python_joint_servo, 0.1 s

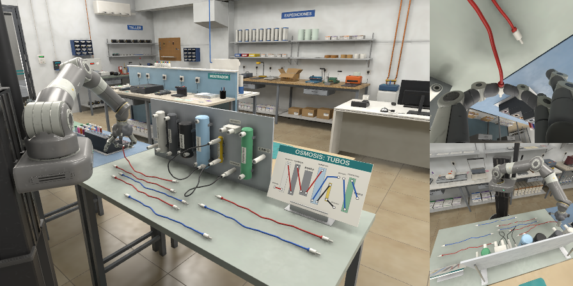R joints -81 67 -22 66 -120 -44 65, 299 741 100, -3 35 -94, -97 23 12, 6, tips 0 -16 157, 30 99 174, 0 13 160, -30 94 177. Torso joints 928. Base. Camera 232 -1011 670, 33 89 -31, 94 -35 -1
arm.servo_j([-1.418, 1.164, -0.392, 1.157, -2.101, -0.769, 1.136])
arm.gripper.move(0.006)
arm.move_thumb(0.000, -0.016, 0.157)
arm.move_index(0.030, 0.099, 0.174)
arm.move_middle(0.000, 0.013, 0.160)
arm.move_ring(-0.030, 0.094, 0.177)
torso.move(0.928)
base.move(0.000, 0.000, 0.000)

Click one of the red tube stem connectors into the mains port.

arm.servo_j([-1.434, 1.139, -0.433, 1.237, -2.051, -0.708, 1.289])
arm.gripper.move(0.000)
arm.move_thumb(0.000, 0.004, 0.144)
arm.move_index(0.030, 0.096, 0.176)
arm.move_middle(0.000, -0.021, 0.133)
